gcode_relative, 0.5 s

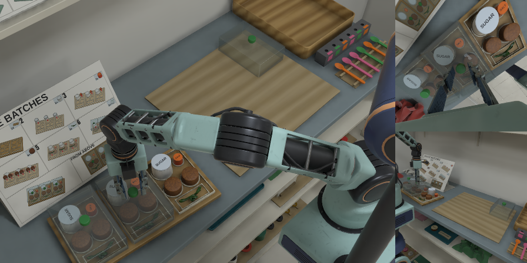R 467 328 107, 0 0 -100, -48 -88 0, 41. Base. Camera -168 673 1251, 46 -42 -79, -67 -74 0

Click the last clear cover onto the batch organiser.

G91 G1 X2.8 Y-10.5 Z29.2
